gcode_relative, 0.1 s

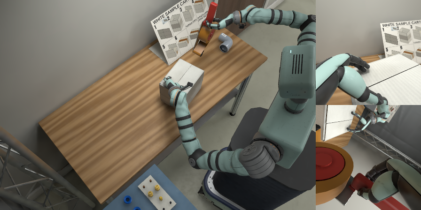R 537 -313 384, 96 -2 -26, 4 100 7, 16, tips 13 25 104, 17 54 105, 3 53 105. L 556 -29 187, -1 -67 -74, -99 10 -8, 71, tips 14 3 105, 18 -81 105, 4 -81 105. Base. Camera 148 694 1419, 29 -40 -87, -84 -54 -4

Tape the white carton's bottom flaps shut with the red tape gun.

T1 G91 G1 X-0.8 Y-0.6 Z0.4 A0.1 B-0.1 C-0.3 S1.3
T2 G91 G1 X-0.3 Y-0.1 Z0.2 A0.0 B0.0 C0.0 S67.7
